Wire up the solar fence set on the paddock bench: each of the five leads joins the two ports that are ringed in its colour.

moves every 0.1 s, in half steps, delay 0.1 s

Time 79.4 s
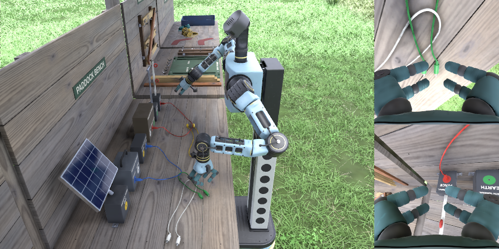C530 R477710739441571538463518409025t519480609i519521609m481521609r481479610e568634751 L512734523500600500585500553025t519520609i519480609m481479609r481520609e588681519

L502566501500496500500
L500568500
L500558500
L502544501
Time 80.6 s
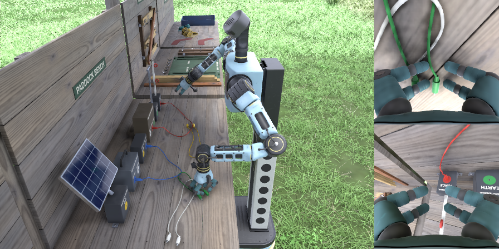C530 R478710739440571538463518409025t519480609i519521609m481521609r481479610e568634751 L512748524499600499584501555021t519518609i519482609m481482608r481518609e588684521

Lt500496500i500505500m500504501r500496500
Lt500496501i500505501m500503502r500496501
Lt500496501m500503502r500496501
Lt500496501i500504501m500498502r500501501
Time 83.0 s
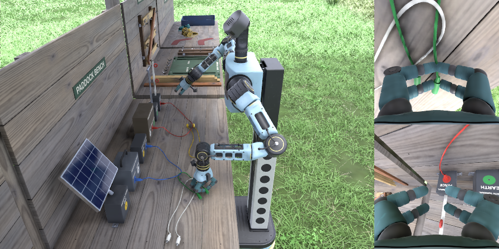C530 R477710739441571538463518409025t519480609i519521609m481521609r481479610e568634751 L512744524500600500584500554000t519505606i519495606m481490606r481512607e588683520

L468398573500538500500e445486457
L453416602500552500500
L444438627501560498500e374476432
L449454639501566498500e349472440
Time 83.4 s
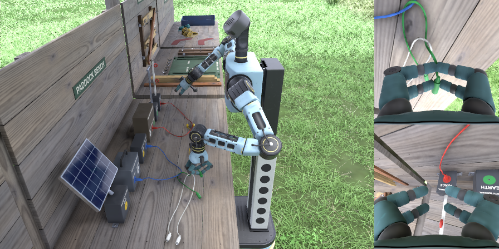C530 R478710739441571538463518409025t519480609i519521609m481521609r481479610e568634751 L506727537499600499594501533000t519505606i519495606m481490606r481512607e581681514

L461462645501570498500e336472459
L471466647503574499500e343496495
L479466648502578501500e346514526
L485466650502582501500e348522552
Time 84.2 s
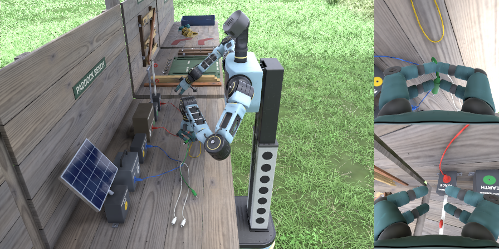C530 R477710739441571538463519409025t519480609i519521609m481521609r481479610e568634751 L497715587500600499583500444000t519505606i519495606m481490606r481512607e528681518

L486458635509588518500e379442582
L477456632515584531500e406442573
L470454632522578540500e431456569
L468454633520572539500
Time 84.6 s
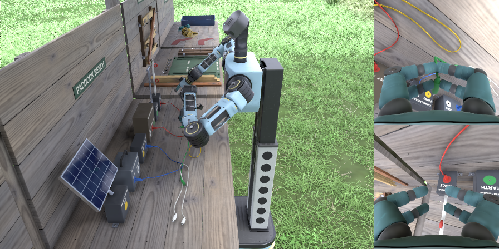C530 R477710739441571538463518409025t519480609i519521609m481521609r481479610e568634751 L494708611489599506544510411000t519505606i519495606m481490606r481512607e506673532

L466462632507566517500
L466470630486558491500
L470480619471548473500e448442653
L477484600468536470500e461426641
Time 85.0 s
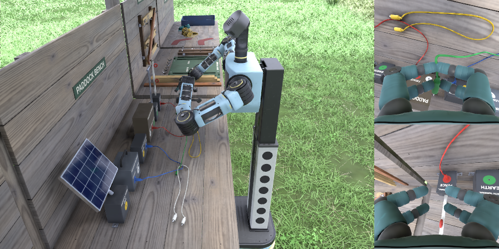C530 R477710739441571538463519409025t519480609i519521609m481521609r481479610e568634751 L488703634487598511507512401000t519505606i519495606m481490606r481512607e496668550

L489488562478522477500e477440594
L497492527
hold
hold
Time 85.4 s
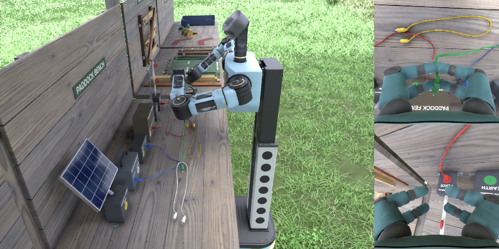C530 R477710739441571538463518409025t519480609i519521609m481521609r481479610e568634751 L486701644500600499495499400000t519505606i519495606m481490606r481512607e491659569

L501498498
hold
hold
B500495500
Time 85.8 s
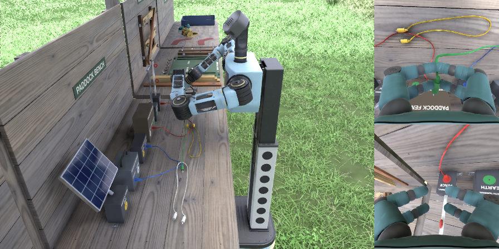C530 R477710739441571538463518409025t519480609i519521609m481521609r481479610e568634751 L486701644500600500495500400000t519505606i519495606m481490606r481512607e491658569

B501485500
B502474500
B503464500
B504456499
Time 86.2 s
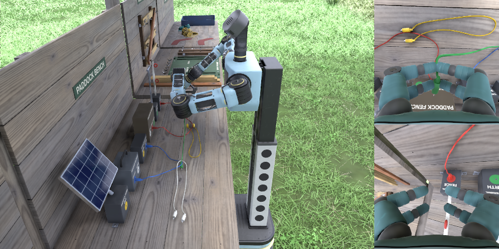C530 R477710745441571539463519409025t519480609i519521609m481521609r481479610e568634756 L485701650500600500495500400000t519505606i519495606m481490606r481512607e491658575

B504450499
B504447500
B504445500
B504446500
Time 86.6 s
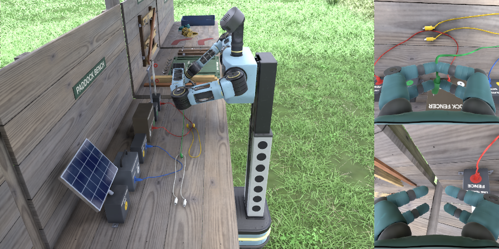C530 R476710768441571538463518409025t519480609i519521609m481521609r481479610e568634777 L485701674500600500495500400000t519505606i519495606m481490606r481512607e490658595

B504448500
B504453500
B503459499
B502468499
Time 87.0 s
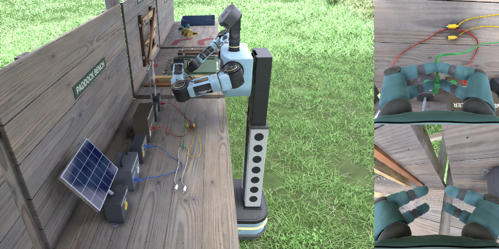C530 R476710790441571538463518409025t519480609i519521609m481521609r481479610e567634799 L484701696500600500495500400000t519505606i519495606m481490606r481512607e490658617

B502478500
B501489500
hold
hold
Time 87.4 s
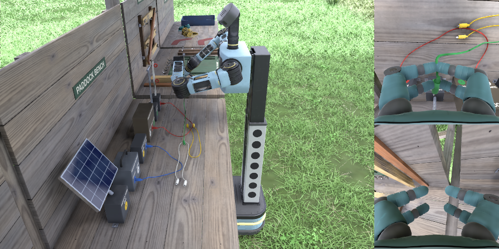C530 R476710798441571538463518409025t519480609i519521609m481521609r481479610e567634810 L484701704500600500495500400000t519505606i519495606m481490606r481512607e489658627

hold
hold
hold
hold
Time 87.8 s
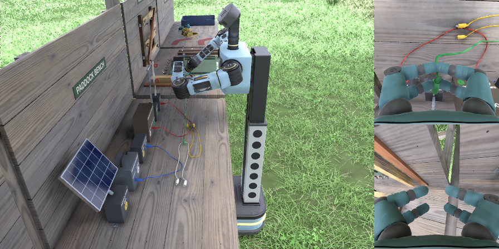C530 R476710798441571538463518409025t519480609i519521609m481521609r481479610e567634809 L484701703500600500495500400000t519505606i519495606m481490606r481512607e489658628

hold
hold
hold
hold
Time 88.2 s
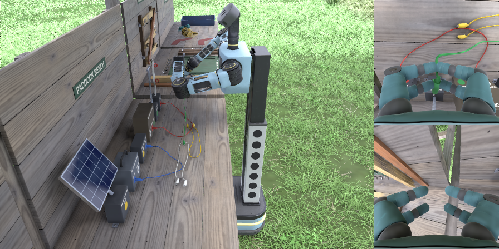C530 R476710798441571538463518409025t519480609i519521609m481521609r481479610e567634809 L484701703500600500495500400000t519505606i519495606m481490606r481512607e489658628

hold
hold
R503498499
hold
L497492508
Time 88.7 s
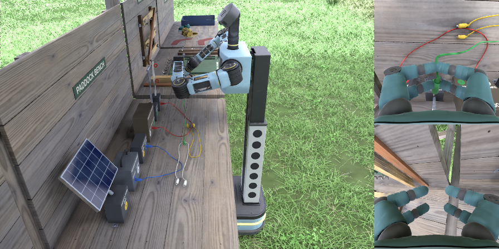C530 R476710798441571538463518409025t519480609i519521609m481521609r481479610e567634809 L484701703500600500495500400000t519505606i519495606m481490606r481512607e489658628

L490480528
L479466552
L471454570500502500500
L467448575e508450584
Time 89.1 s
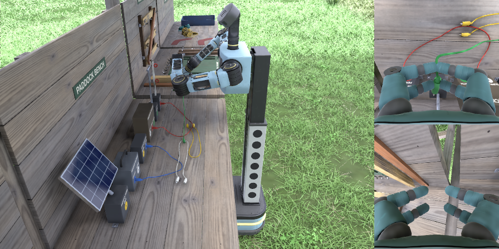C530 R476710798441571538463518409025t519480609i519521609m481521609r481479610e567634809 L481697709500600500495500400000t519505606i519495606m481490606r481512607e489656632

L469450576e512434579
L472454567501502503500
L477462553
L485472537
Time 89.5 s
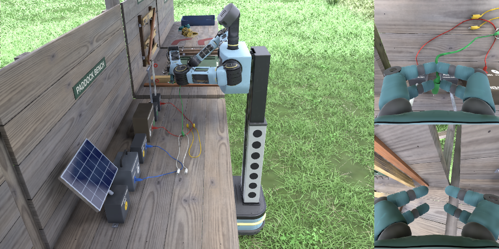C530 R476710798441571538463518409025t519480609i519521609m481521609r481479610e567634809 L475689722501600499494499400000t519505606i519495606m481490606r481512607e491647647

L493484519
L498492506
hold
L501498498502500501500
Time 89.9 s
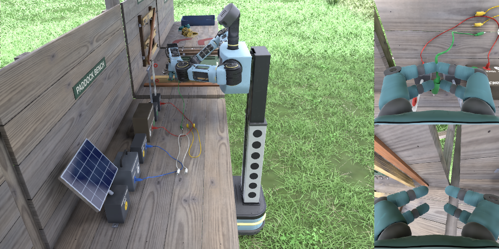C530 R476710798441571538463518409025t519480609i519521609m481521609r481479610e567634809 L474687726500600499493499400000t519505606i519495606m481490606r481512607e493643652

hold
hold
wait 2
L505520487
L505546479
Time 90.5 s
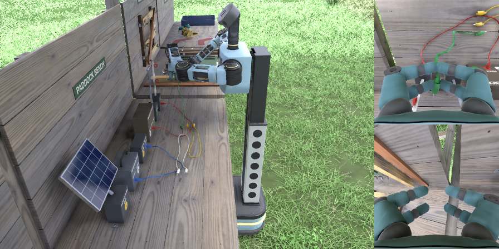C530 R476710798441571538463518409025t519480609i519521609m481521609r481479610e567634809 L474687726500600500493500400000t519505606i519495606m481490606r481512607e493643652

L508582465
L510608455
L512626447
L511634445
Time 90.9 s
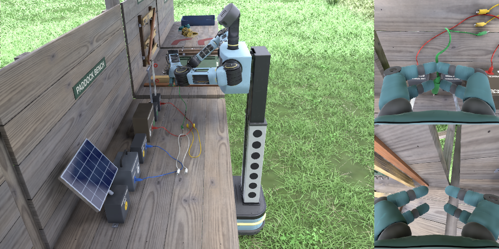C530 R476710798441571538463518409025t519480609i519521609m481521609r481479610e567634809 L474699721500600500493500400000t519505606i519495606m481490606r481512607e492651646

L502636448e503560455
L488632451e508552467
L468612465
L452588479
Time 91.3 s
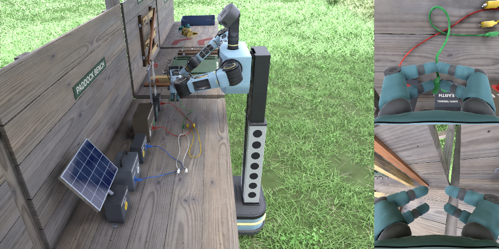C530 R476710798441571538463518409025t519480609i519521609m481521609r481479610e567634809 L474722712500600500493500400000t519505606i519495606m481490606r481512607e492662638

L448560490
L453536496
L469516497
L485504499
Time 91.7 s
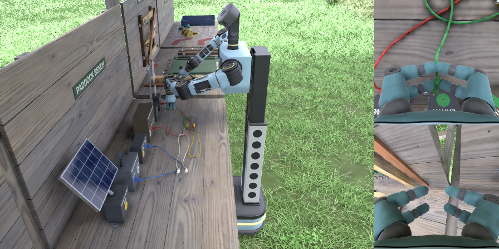C530 R476710798441571538463518409025t519480609i519521609m481521609r481479610e567633809 L466735710501600500493500400000t519505606i519495606m481490606r481512607e494666640

hold
hold
hold
L491506490501490503500
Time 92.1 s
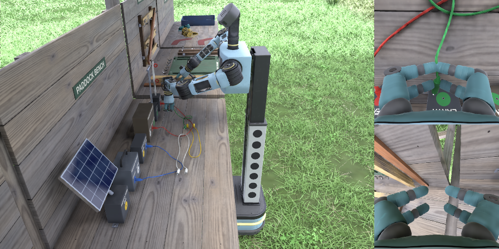C530 R476710798441571538463518409025t519480609i519521609m481521609r481479610e567633809 L464736710500600500493500400000t519505606i519495606m481490606r481512607e494666641

L481516483501482503500
L471518479501474503500
L472516484501474503500
L476508489499482502500
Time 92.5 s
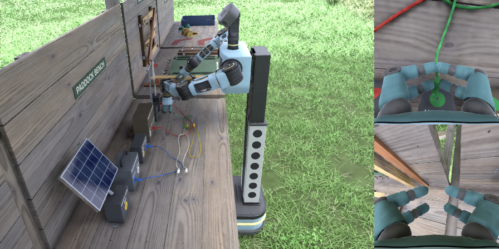C530 R476710798441571538463518409025t519480609i519521609m481521609r481479610e567633809 L460738708499600500504501400000t519505606i519495606m481490606r481512607e494667640

L482504496
L486500497
L488498498
L488498498
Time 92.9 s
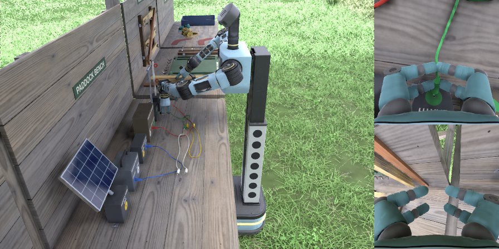C530 R476710798441571538463518409025t519480609i519521609m481521609r481479610e567633809 L457739707499600500510500400000t519505606i519495606m481490606r481512607e495667642

L488498498502500501500
L487498500
L485498499
L481498500
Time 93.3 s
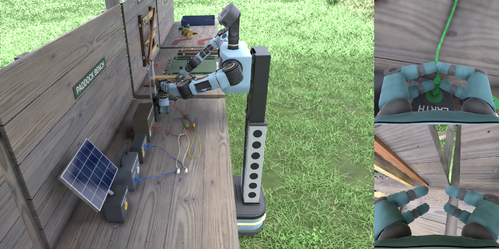C530 R476710798441571538463518409025t519480609i519521609m481521609r481479610e567633809 L455739707499600500510501400000t519505606i519495606m481490606r481512607e495666643

L481500500
L479498499
L478498496
hold
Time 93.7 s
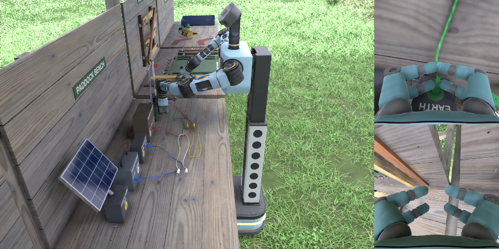C530 R477710798440571538463518409025t519480609i519521609m481521609r481479610e567634809 L454739708498600501510501400000t519505606i519495606m481490606r481512607e496666646

hold
hold
L482502496i500520479
hold
hold
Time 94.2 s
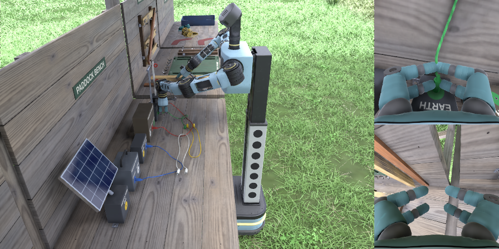C530 R477710798440571538463518409025t519480609i519521609m481521609r481479610e567634809 L453739708498600501510501400000t519505606i519495606m481491606r481512607e496666647

hold
hold
L499500496
L510500495
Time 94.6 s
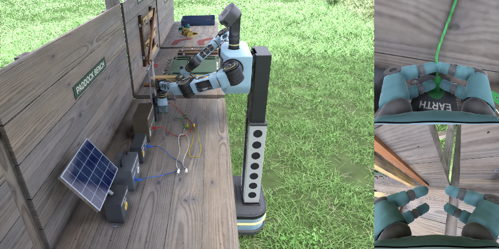C530 R477710798440571538463518409025t519480609i519521609m481521609r481479610e567634809 L452739708498600501510501400000t519505606i519495606m481491606r481512607e496666647

L512500496
Lr500478478
hold
hold
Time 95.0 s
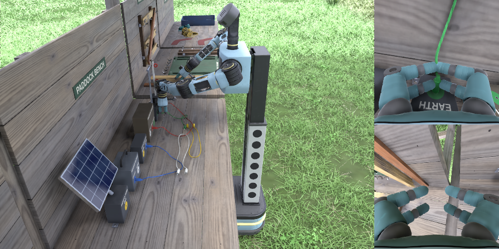C530 R475710798441571538463518409025t519480609i519521609m481521609r481479610e567634810 L453739708498600501509501400000t519505606i519495606m481491606r481512607e495666645

hold
hold
Lt500493493i500514487m500514487r500484485
L508500496t500505500i500498498m500501497r500497496
Lt500515502i500486502m500490502r500508501
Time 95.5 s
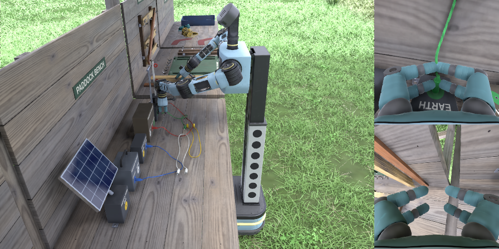C530 R476710798441571538463518409025t519480609i519521609m481521609r481479610e567633809 L453739708498600500509501400000t519505606i519495606m481490607r481511607e495666645

L507500498t500516503i500484503m500489503r500510502
Lt500514503i500484503m500489503r500510503
Lt500505501i500493501m500495501r500505501
Lt500500501i500498500
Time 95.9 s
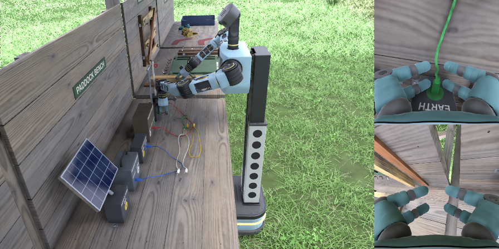C530 R476710798441571538463518409025t519480609i519521609m481521609r481479610e567633809 L454739708498600501509501400024t519521609i519481609m481480609r481520609e496666645

Lt500498500i500501500m500501500r500499500
Lr500499500
Li500501500
hold
hold
